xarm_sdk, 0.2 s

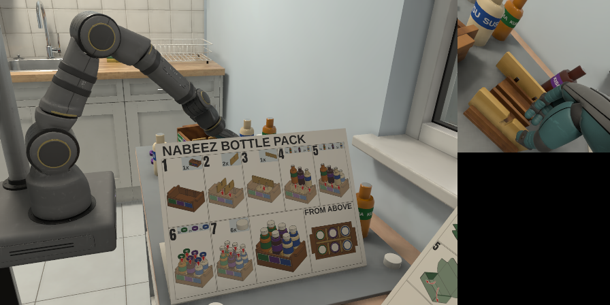R 516 131 82, 0 0 -100, 100 0 0, 19, tips 13 24 105, 18 55 105, 3 55 105. Base. Camera 219 -839 540, 26 88 -39, 96 -28 2
arm.set_servo_cartesian([516.2, 131.4, 82.4, 179.9, 0.0, 90.1])
arm.set_gripper_position(200)
arm.move_thumb(13.2, 23.5, 104.6)
arm.move_index(17.8, 55.1, 105.5)
arm.move_middle(3.5, 55.0, 105.3)
base.move(0.0, 0.0, 0.0)

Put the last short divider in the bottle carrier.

arm.set_servo_cartesian([515.9, 132.0, 62.1, 180.2, -0.2, 90.1])
arm.set_gripper_position(119)
arm.move_thumb(13.2, 28.5, 104.6)
arm.move_index(17.8, 50.1, 105.4)
arm.move_middle(3.5, 50.0, 105.3)
base.move(-0.1, -0.1, 0.0)
